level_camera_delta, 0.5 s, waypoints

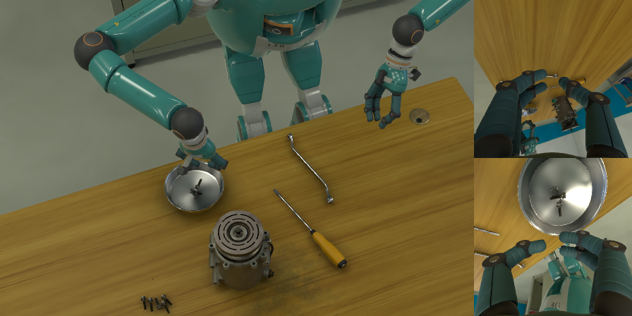R -149 1629 1068, 9 98 19, -91 0 42, 18, tips 0 -18 129, 12 16 130, -12 17 130. L 279 1569 1147, -23 88 -42, 46 -28 -84, 18, tips 0 18 145, 12 -17 147, -12 -17 147. Camera 1729, -4 83 55, 100 4 0

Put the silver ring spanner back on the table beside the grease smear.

R501499501500500500551t500466519i500535519m500535519 L500500500500500500501t500500500i500500500m500500500
